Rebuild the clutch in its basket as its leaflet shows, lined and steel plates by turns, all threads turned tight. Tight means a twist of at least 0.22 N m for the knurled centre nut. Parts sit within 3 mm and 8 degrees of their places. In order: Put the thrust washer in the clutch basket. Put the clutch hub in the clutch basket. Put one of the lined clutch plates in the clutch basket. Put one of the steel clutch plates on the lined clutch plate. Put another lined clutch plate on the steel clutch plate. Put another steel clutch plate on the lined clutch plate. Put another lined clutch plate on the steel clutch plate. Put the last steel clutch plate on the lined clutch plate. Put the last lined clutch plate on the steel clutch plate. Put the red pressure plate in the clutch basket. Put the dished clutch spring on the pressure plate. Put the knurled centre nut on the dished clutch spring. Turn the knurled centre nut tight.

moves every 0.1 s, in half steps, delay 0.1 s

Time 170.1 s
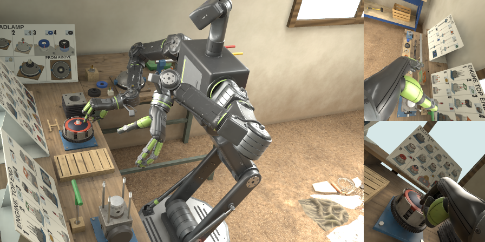C535 R429770619441577473430436468000t521544580i517550625m506544575r490540566l478539560e474730716 L487688482427561470444471577096t515512623i521394624m504394625r487393622l472396602e572675489

Ri501496499
Ri500498500
Ri500498499
Ri500499500
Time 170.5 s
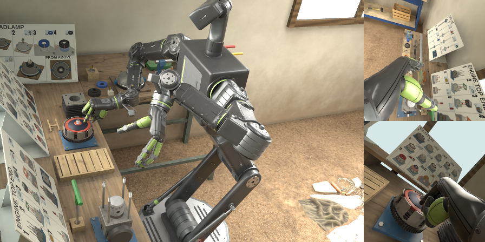C535 R429770619441577474430436468000t521544580i517548625m506544575r490540566l478539560e474730716 L487688482427561470444471577096t515512623i521394624m504394625r487393622l472396602e572675489

R502498504
R502498506
R502492506
R502484504
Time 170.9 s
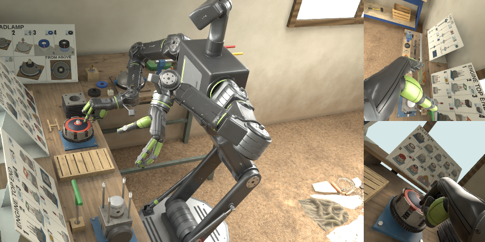C535 R429769620441577474430436468000t521544580i517548625m506544575r490540566l478539560e474730716 L487688482427561470444471577096t515512623i521394624m504394625r487393622l472396602e572675489

R501474502
R500470500
R500480500
hold
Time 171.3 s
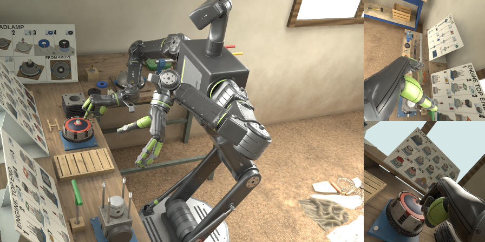C535 R429765620441577474430436468000t521544580i517548625m506544575r490540566l478539560e474728717 L487688482427561470444471577096t515512623i521394624m504394625r487393622l472396602e572675489

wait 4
R503500503
hold
hold
hold
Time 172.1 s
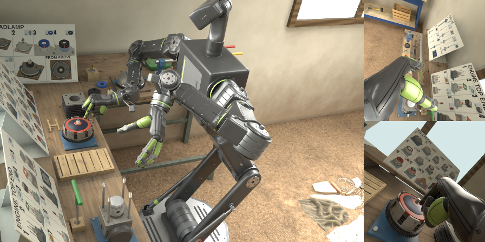C535 R429765620441577474430436468000t521544580i517548625m506544575r490540566l478539560e474728717 L487688482427561470444471577096t515512623i521394624m504394625r487393622l472396602e572675489

R502500499
R502504499
R502508499
R502510499
R502508499
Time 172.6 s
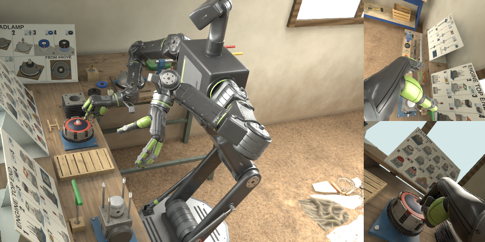C535 R429766620441577474430436468000t521544580i517548625m506544575r490540566l478539560e474729717 L487688482427561470444471577096t515512623i521394624m504394625r487393622l472396602e572675489

R502508499
R503508501
R503508501
R503506501
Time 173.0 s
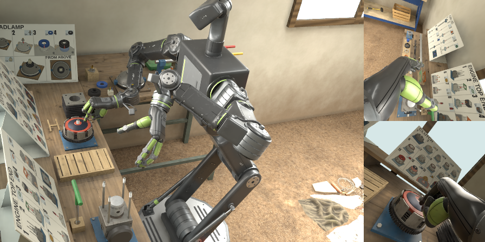C535 R429768619441577474430436468000t521544580i517548625m506544575r490540566l478539560e475730716 L487688482427561470444471577096t515512623i521394624m504394625r487393622l472396602e572675489

R503504501
R501504502
R501504502
R501504502
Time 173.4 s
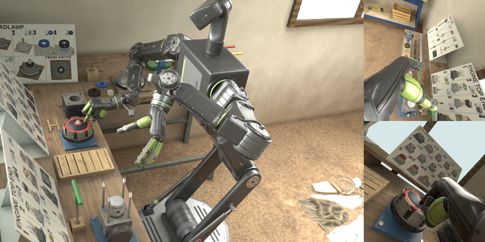C535 R429770619441577474430436468000t521544580i517548625m506544575r490540566l478539560e475731716 L487688482427561470444471577096t515512623i521394624m504394625r487393622l472396602e572675489

R501498502i500499500
hold
hold
hold
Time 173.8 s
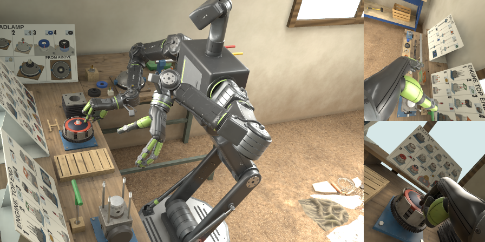C535 R429770619441577474430436468000t521544580i517547624m506544575r490540566l478539560e475731716 L487688482427561470444471577096t515512623i521394624m504394625r487393622l472396602e572675489

Ri500501500
R503498501i500502501
hold
Ri500502501
R502498504
R502500506
